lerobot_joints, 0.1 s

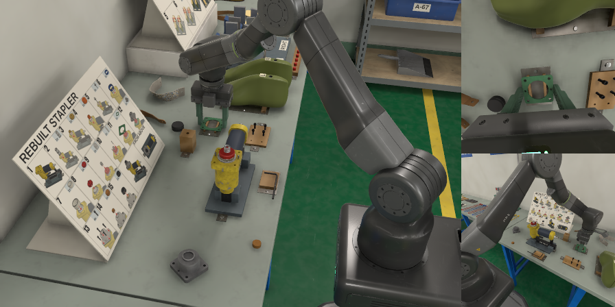R joints 30 55 66 0 59 60, 554 -363 820, 0 0 -100, -100 1 0, 61. Torso joints 403. Base. Camera 261 821 1673, 15 -77 -62, -98 -20 1
{"j1.pos": 30.3, "j2.pos": 54.9, "j3.pos": 65.8, "j4.pos": 0.4, "j5.pos": 59.1, "j6.pos": 60.1, "grip.pos": 56, "t1.pos": 403.2, "forward.pos": 0.0, "left.pos": 0.0, "turn_left.pos": 0.0}

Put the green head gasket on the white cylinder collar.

{"j1.pos": 30.3, "j2.pos": 54.4, "j3.pos": 65.7, "j4.pos": 0.4, "j5.pos": 59.7, "j6.pos": 60.1, "grip.pos": 54, "t1.pos": 403.3, "forward.pos": 0.0, "left.pos": 0.0, "turn_left.pos": 0.0}
